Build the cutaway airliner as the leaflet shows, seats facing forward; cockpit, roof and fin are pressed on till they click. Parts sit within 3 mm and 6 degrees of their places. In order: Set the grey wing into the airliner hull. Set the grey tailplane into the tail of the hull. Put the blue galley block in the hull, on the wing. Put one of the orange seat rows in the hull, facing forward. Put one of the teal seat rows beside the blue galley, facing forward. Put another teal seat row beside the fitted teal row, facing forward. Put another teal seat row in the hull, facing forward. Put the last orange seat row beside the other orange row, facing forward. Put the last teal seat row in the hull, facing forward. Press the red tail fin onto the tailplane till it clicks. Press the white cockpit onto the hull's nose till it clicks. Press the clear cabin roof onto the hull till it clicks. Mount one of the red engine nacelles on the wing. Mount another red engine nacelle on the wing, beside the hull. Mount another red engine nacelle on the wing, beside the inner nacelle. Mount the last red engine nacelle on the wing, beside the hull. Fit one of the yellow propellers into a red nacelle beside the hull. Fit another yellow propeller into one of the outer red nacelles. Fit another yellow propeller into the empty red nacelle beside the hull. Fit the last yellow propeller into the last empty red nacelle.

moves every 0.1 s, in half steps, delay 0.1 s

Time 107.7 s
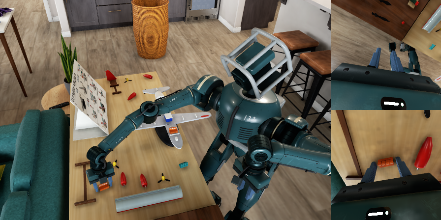C540 R430768432499600500589501546054e482701486 L567700379499600499451500587028e641661375

hold
hold
hold
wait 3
R513484498500498500500
R527468495500496500500
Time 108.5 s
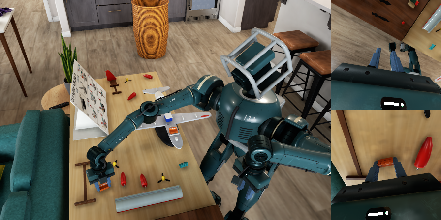C540 R430768432499600500589501546039e482701486 L567700380499600499451500587028e641661375

R548448494500494500500
R567436491500492500500
R578428490500490500500
R584424489501490497500
R584424489501488497500
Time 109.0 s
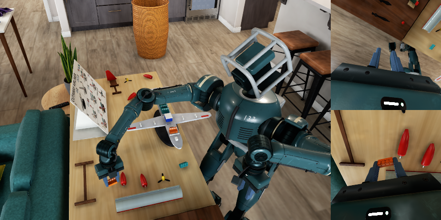C540 R443755430498600500586502552039e477688496 L567700380499600499451500587028e641661375

R584424489502488499500
R583424487500488500500e511446508
R585422486499490498500
R575432489501490497500
R563444491502492499500
